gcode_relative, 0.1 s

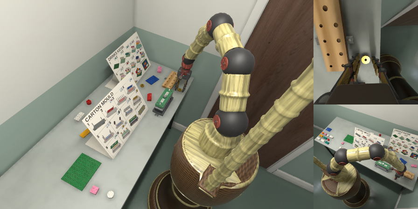R 434 -447 25, 0 0 -100, -99 -15 0, 40. Base. Camera 79 555 993, 31 -58 -75, -81 -57 11

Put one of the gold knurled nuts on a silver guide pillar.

G91 G1 X0.0 Y-0.6 Z0.6 A0.0 B0.0 C0.0 S0.1
